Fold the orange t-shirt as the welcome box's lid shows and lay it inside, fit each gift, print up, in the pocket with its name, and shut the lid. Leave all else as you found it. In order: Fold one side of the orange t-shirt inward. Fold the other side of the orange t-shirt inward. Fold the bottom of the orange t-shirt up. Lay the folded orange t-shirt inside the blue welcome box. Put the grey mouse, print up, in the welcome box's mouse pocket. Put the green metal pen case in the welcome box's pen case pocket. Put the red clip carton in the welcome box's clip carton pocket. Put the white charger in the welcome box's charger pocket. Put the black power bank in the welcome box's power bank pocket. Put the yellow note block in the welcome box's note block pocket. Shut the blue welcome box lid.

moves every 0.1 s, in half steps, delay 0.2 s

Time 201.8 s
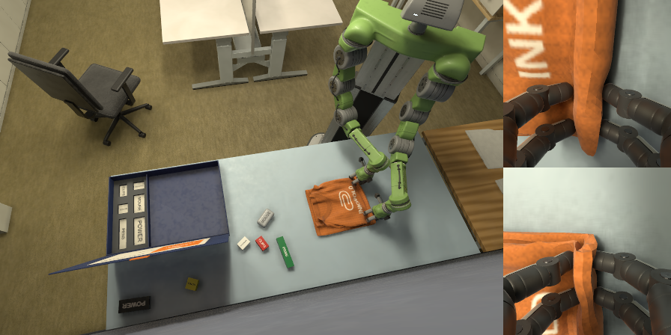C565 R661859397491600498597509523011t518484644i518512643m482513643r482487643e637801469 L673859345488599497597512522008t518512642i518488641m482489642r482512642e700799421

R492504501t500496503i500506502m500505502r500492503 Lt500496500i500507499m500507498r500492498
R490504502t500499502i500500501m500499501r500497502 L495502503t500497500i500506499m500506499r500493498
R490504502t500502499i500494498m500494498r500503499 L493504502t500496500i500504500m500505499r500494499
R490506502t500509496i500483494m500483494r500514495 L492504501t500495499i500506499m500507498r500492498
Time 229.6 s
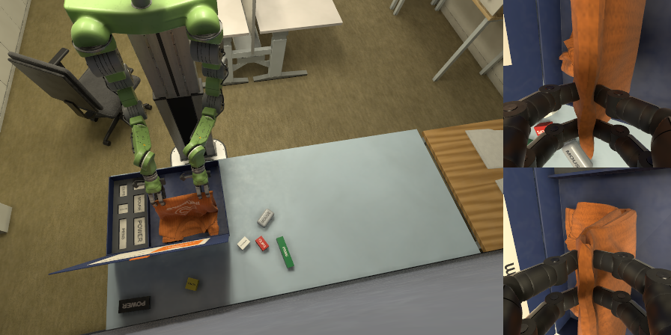C565 R401816350509587452484549586003t519490644i518509644m482510644r482490644e368774451 L453815360509588453484548586004t517510644i518490644m482491644r482510644e462772465

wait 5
R499504507502498501500 L499504507
R497510513 L499510514502500501500
R496518520502500501500 L496518520
R495524525504500501500 L495524525504500501500e503510515
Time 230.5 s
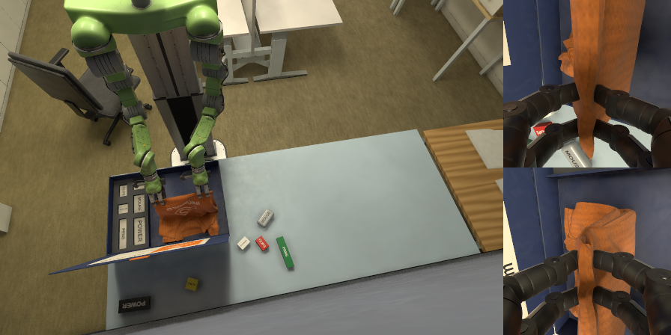C565 R401817351509588453484548586003t519490644i518509644m482510644r482490644e368774451 L453817361509588453484548586004t517510644i518490644m482491644r482510644e462772466

R493528531504500501500 L496530530504498501500
R494532533504500501500 L494532533506498502500
R494534536506500502500i500466478 L492534535506500502500
R494536536506500502500 L494534536506500502500
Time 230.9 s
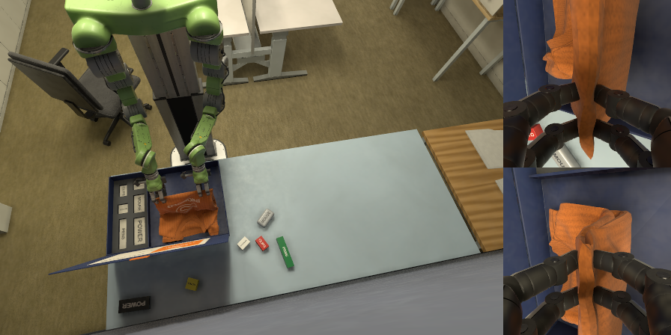C565 R400823357508589455484545588003t519490644i518509644m482510644r482490644e366776456 L452823367509589456483545588004t517510644i518490644m482491644r482510644e463774469

R494536536507500501500 L494536536504500501500
R494534536 L494534536504500501500
R492534535504498501500 L494534536506500502500
R491536536506498502500 L494534536506500502500
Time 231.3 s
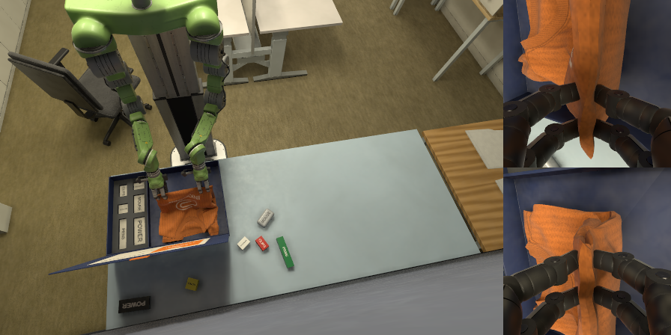C565 R399830364508591459484541590003t519490644i518509644m482510644r482491644e364776460 L451830374508591459483542589004t517510644i518490644m482491644r482510644e464774474

R494534536506500502500 L493536538507500501500
R493536538507500501500 L493536538507500501500
R493534538507500501500 L494534536506500502500
R492534535506500502500 L494534536506500502500
